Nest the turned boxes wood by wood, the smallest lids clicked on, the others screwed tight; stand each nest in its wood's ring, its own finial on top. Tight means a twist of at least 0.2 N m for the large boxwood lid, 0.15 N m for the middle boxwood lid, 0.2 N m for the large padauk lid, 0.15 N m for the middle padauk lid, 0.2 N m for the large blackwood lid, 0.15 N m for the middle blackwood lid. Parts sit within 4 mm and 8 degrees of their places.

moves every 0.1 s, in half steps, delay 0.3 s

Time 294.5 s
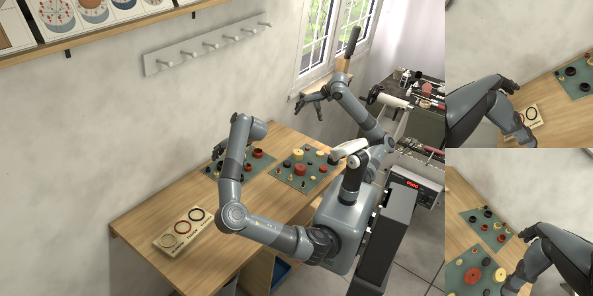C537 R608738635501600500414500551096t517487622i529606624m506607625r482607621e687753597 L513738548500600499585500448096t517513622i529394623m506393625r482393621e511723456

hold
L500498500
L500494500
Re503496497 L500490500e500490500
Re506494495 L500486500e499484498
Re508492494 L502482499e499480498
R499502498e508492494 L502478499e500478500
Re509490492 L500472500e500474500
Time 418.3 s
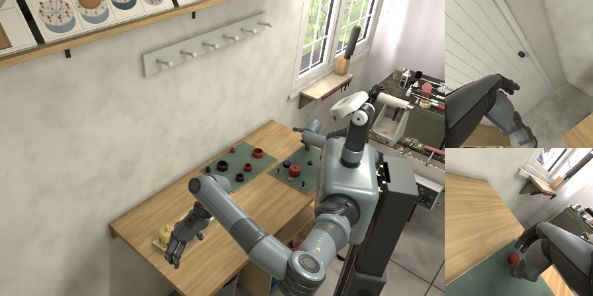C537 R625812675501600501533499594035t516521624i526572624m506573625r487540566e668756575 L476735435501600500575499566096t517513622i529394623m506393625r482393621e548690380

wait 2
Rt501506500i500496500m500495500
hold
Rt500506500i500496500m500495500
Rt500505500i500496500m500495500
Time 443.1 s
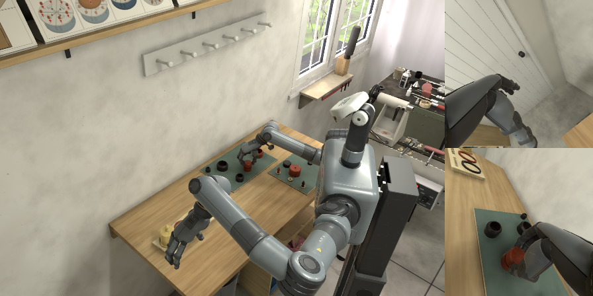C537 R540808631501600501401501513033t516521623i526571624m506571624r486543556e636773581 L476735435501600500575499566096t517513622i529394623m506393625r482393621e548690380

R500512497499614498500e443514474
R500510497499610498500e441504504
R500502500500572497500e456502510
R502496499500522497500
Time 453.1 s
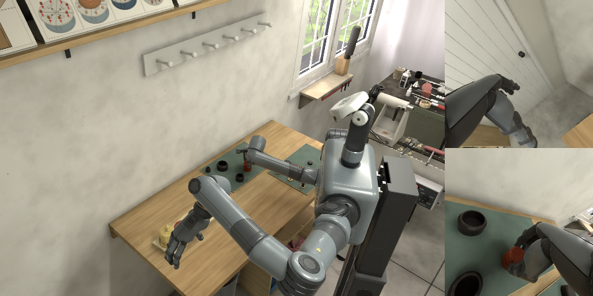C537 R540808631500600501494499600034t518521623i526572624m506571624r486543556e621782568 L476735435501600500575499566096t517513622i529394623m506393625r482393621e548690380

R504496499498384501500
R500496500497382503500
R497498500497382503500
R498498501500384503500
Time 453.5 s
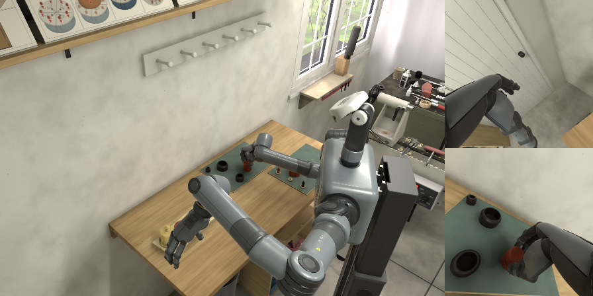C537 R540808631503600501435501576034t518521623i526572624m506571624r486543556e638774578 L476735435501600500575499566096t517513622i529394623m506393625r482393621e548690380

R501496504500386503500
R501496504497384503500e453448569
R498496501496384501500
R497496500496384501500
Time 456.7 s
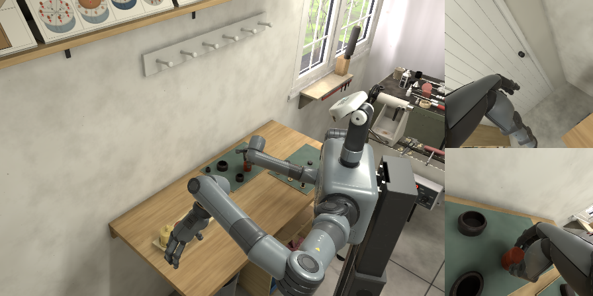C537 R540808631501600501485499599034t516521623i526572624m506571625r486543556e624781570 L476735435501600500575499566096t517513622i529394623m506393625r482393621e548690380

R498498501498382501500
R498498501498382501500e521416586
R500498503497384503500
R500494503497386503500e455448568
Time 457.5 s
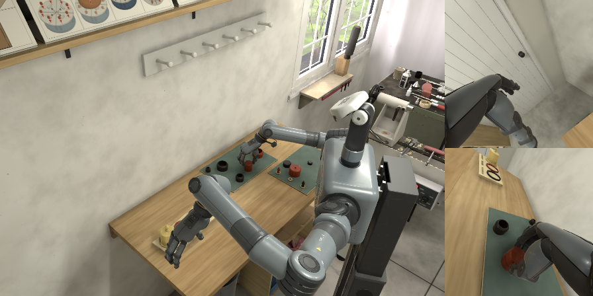C537 R541808631502600502409503458034t516521623i526572624m506571625r486543556e636753603 L476735435501600500575499566096t517513622i529394623m506393625r482393621e548690380

R498508501498472501500
R502510499500534500500
R503510497500586500500
R504510499500612500500
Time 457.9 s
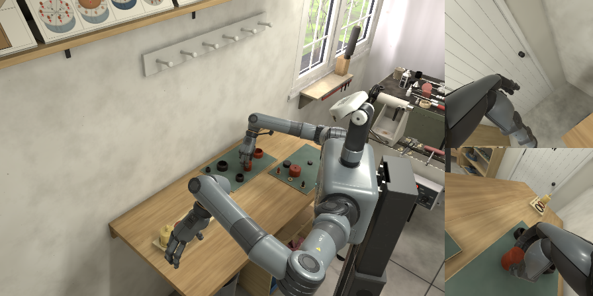C537 R540808631500600502455502411034t516521623i526572624m506571625r486543556e622749608 L476735435501600500575499566096t517513622i529394623m506393625r482393621e548690380

R504510499499616498500t507536487e592526451
R503510497498614501500e573534443
R502510496498614501500e549548434
R502510496500612500500e519568422
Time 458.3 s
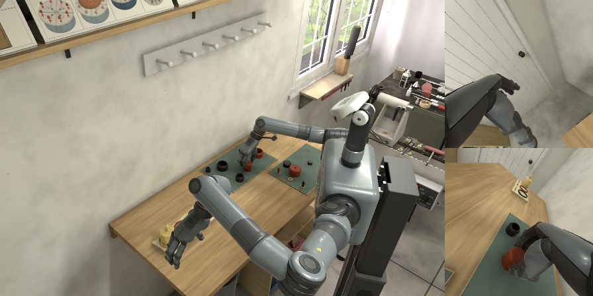C537 R540808631501600502411502455033t516521623i526572624m506571625r486543556e640753601 L477735435501600500575499566096t517513622i529394623m506393625r482393621e548690380

R500510497500612500500e487582415
R500510497500614500500
R499510498502616499500
R499510498502616499500
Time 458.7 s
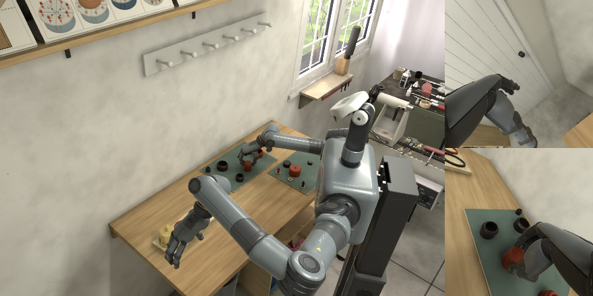C537 R541808631501600501407501537033t518521623i526572624m506571624r486543556e644767586 L476735435501600500575499566096t517513622i529394623m506393625r482393621e548690380

R499510498500616500500
R499504498500588500500
R499494498500540497500t504536487m500485495
R500492500500480497500e519494513
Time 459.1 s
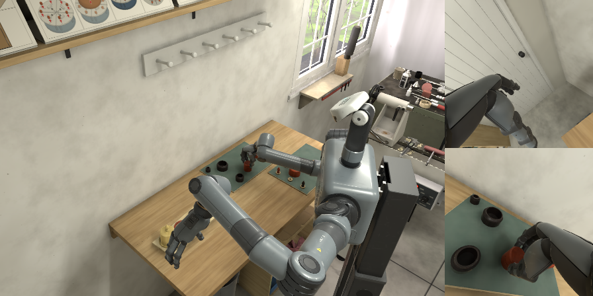C537 R541808631500600501468499595033t518521623i526572624m506571624r486543556e627780571 L476735435501600500575499566096t517513622i529394623m506393625r482393621e548690380

R501494502500424500500e575476532
R503496500500392500500
R504496499500384500500
R502498499498384501500
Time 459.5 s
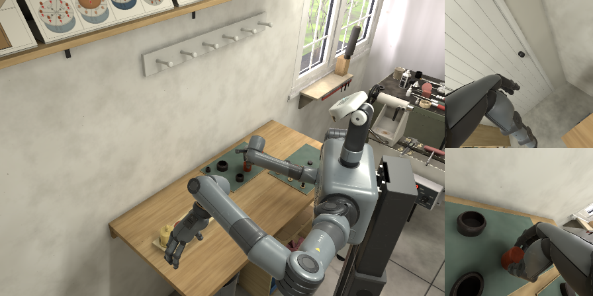C537 R540808631501600501479499598034t518521623i526572624m506571625r486543556e629779572 L476735435501600500575499566096t517513622i529394623m506393625r482393621e548690380

R497498500497386503500
R497498503498388504500t503536487
R500496503500390503500
R500494503498390501500e467440571
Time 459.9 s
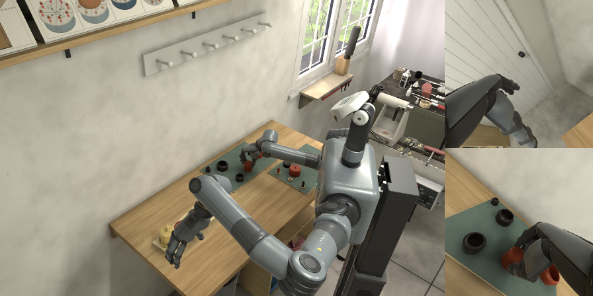C537 R541808630503600501412502547034t518521623i526572624m506571625r486543556e645765587 L476735435501600500575499566096t517513622i529394623m506393625r482393621e548690380

R500494503498388501500
R496494501497384503500
R496496501497384500500
R497494503497406500500
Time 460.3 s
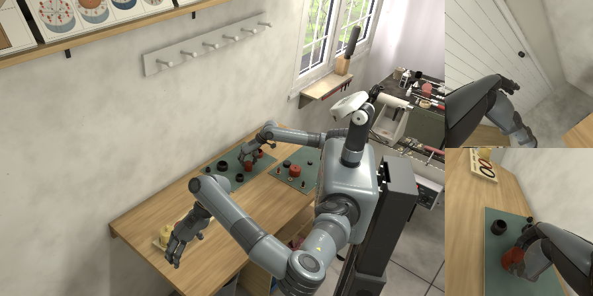C537 R541808631502600502406503466034t517521623i526572624m506571625r486543556e639752603 L476735435501600500575499566096t517513622i529394623m506393625r482393621e548690380

R498494501498452501500
R502496499498486501500
hold
hold
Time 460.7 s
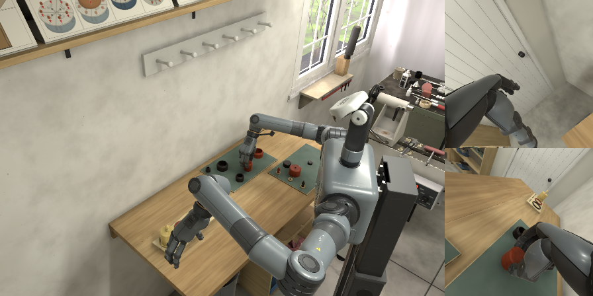C537 R540807632501600502450502414034t517521623i526572624m506571625r486543556e624749608 L476735435501600500575499566096t517513622i529394623m506393625r482393621e548690380

hold
hold
R497502500
hold
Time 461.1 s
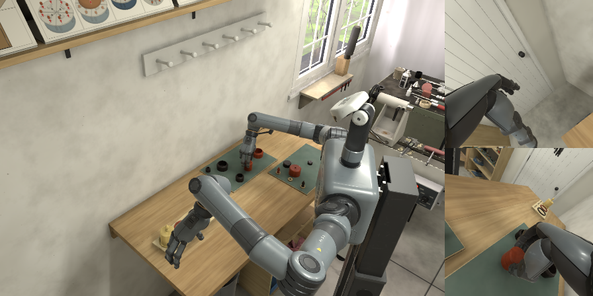C537 R541807631500600501455501411034t517521623i526572624m506571625r486543556e622748609 L476735435501600500575499566096t517513622i529394623m506393625r482393621e548690380

hold
R500498500
hold
hold
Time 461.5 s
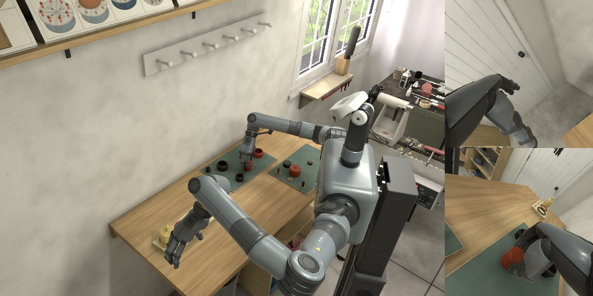C537 R541807631500600501455501411034t517521623i526572624m506571625r486543556e622749609 L476735435501600500575499566096t517513622i529394623m506393625r482393621e548690380

R500508500
R500514500502506499500
R500512500502544499500
R500510500500590500500
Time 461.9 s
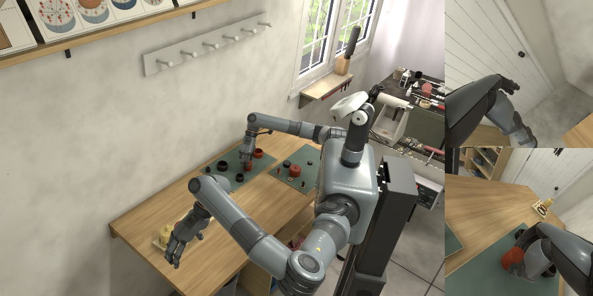C537 R540807631500600501455501411034t517521623i526572624m506571625r486543556e622749609 L476735435501600500575499566096t517513622i529394623m506393625r482393621e548690380

R503510500500610500500e595522461
R503510500500612500500
R500510500500610500500
R502510499501606502500e550544441
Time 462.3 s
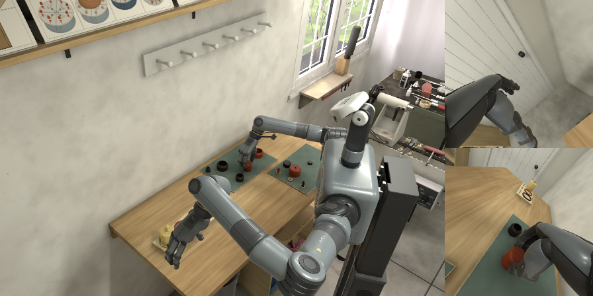C537 R540808631501600502421502439033t517521623i526572624m506571625r486543556e630750606 L476735435501600500575499566096t517513622i529394623m506393625r482393621e548690380

R500510497500606503500e521570424
R499510498498610501500e490584415
R499510498500614500500
R499510498502616499500
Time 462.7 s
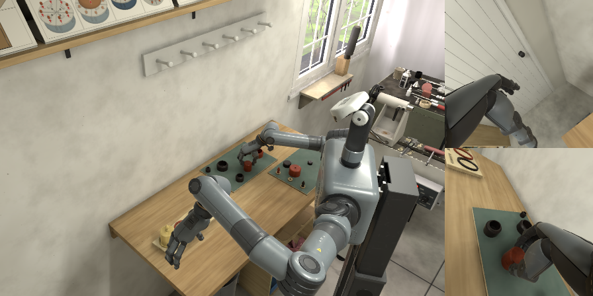C537 R540809631501600502401501515033t516521623i526572624m506571625r486543556e645756596 L476735435501600500575499566096t517513622i529394623m506393625r482393621e548690380

R500510500502616499500
R498510501502618499500
R499504498502592499500
R499496498499544498500
